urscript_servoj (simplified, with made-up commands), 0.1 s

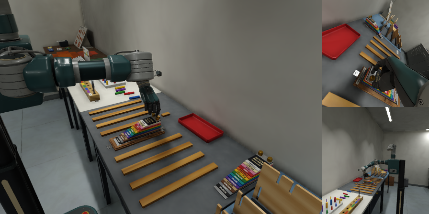R joints 89 13 -110 80 -101 105 -21, 545 -58 98, 0 -1 -100, -2 -100 1, 7, tips 6 31 125, 25 63 125, 7 45 74, -10 40 66, -21 39 60. Torso joints 767. Base. Camera 119 -808 598, 47 74 -47, 85 -53 0
servoj([1.5498, 0.2198, -1.9200, 1.4042, -1.7643, 1.8325, -0.3630])
rq_move(235)
set_thumb([0.006, 0.031, 0.125])
set_index([0.025, 0.063, 0.125])
set_middle([0.007, 0.045, 0.074])
set_ring([-0.010, 0.040, 0.066])
set_little([-0.021, 0.039, 0.060])
set_torso([0.767])
set_base([0.000, 0.000, 0.0000])

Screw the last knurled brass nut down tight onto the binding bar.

rq_move(253)
set_thumb([0.003, 0.039, 0.125])
set_index([0.027, 0.056, 0.125])
